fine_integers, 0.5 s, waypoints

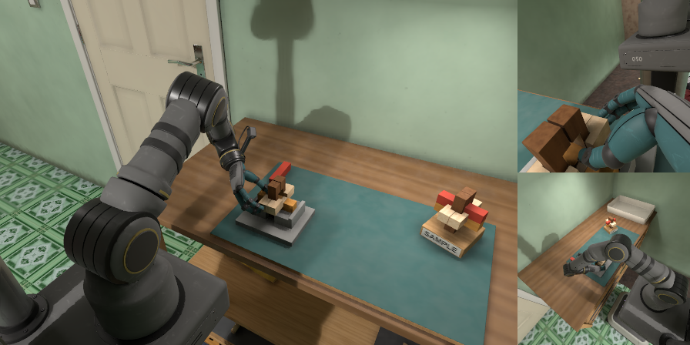R 429 -22 905, 14 -80 -58, -99 -13 -6, 45, tips 13 10 104, 17 68 105, 3 68 106. Base. Camera -135 -377 1462, 68 44 -58, 52 -85 -4
42916,-2220,90507,17699,-15916,9676,4485,1338,1039,10444,1747,6777,10535,312,6792,10564,0,0,0

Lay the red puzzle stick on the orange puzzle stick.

44239,1760,93310,20083,-14016,11680,4669,1246,972,10445,1747,6876,10534,312,6890,10564,-2,-4,0
